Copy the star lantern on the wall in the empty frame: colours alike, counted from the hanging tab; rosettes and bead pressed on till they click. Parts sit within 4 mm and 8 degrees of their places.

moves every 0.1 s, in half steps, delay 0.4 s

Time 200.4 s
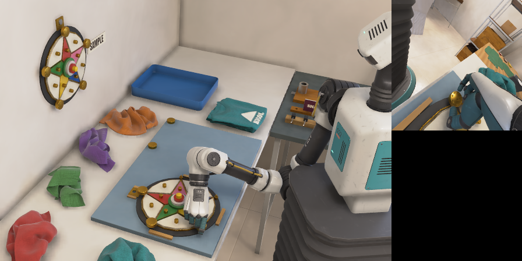C534 R518776524500600500497500400029t517516608i516575608m507545564r490542557l478541551e591747547

R473462570500534500500i500499500r500500504
R460466599500546500500
R454472617500556500500l500500502
R450478624500560500500
R450484624500560500500
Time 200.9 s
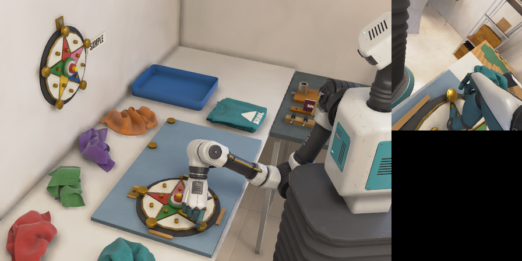C534 R516770528500600500489500401030t516516607i516578608m507544573r490539564l478540557e590746551

R450488622501560502500
R449490625501560502500l501499501
R450494624501560502500
R450496626501560502500
R450498626501560502500
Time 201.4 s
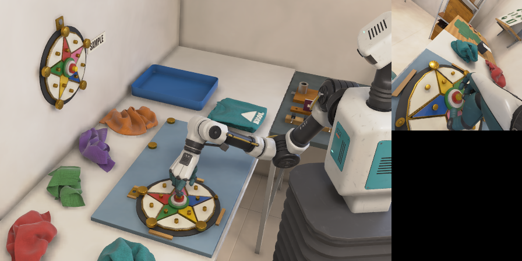C534 R504765557501600500445501416030t516516607i516578608m507543574r490540566l478540559e590740582

R449500625500560500500
R447502625503562501500
R447506625503562501500
R449508625503560501500
R450512624502560499500
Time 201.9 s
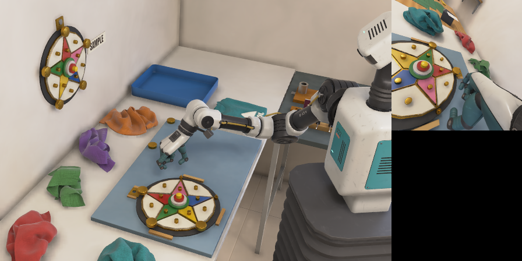C534 R491764587500600500412500453030t516516607i516578608m507543574r490540566l479539560e591729601

R450518622503560501500
R453524611503556501500
R462528593503546501500
R473528565502534499500
R485528537502520499500
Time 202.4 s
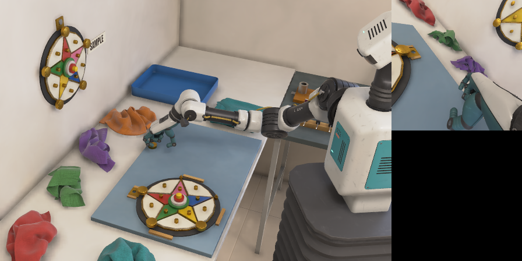C534 R478766618501600499400501502030t516516607i516578608m507543574r490540566l479539560e582724602

R494522514502510499500
hold
hold
R504496494503500501500
hold
